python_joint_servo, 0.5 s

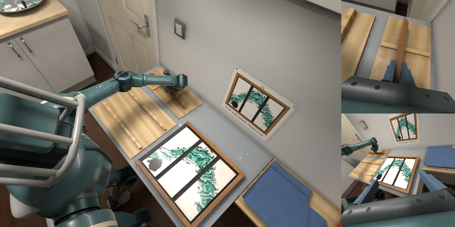R joints -25 53 64 126 -63 85 -24, 323 -359 306, 57 67 -48, 71 -69 -12, 110. L joints 72 30 -81 47 -134 100 121, 570 429 52, -15 61 -78, 97 24 0, 19. Torso joints 363. Base. Camera 261 -317 958, 23 51 -83, 91 -41 -1
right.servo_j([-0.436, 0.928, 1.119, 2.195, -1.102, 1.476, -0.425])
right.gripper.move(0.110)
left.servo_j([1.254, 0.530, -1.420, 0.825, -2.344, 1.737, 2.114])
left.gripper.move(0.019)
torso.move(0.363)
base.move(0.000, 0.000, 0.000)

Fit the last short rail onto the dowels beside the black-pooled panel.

left.servo_j([1.310, 0.569, -1.409, 0.903, -2.331, 1.818, 2.102])
left.gripper.move(0.000)
